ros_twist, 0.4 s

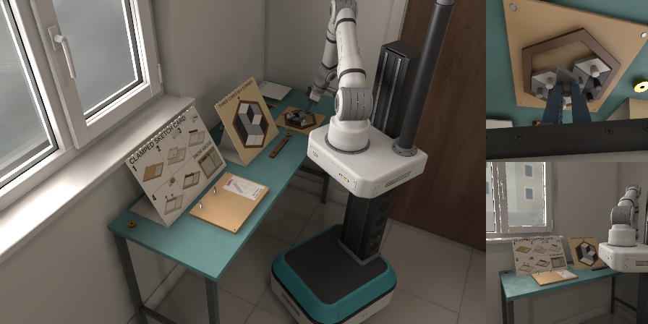R -152 -482 70, 26 -25 -93, 71 70 1, 10. Base. Camera 1081 920 1231, -41 -66 -63, -85 53 -1

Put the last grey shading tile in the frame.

twist: {linear: {x: -0.009, y: -0.002, z: -0.005}, angular: {x: 0.00, y: 0.00, z: -0.01}}
gripper: {position: 0.000}
cmd_vel: {linear: {x: 0.000, y: 0.000}, angular: {z: 0.000}}
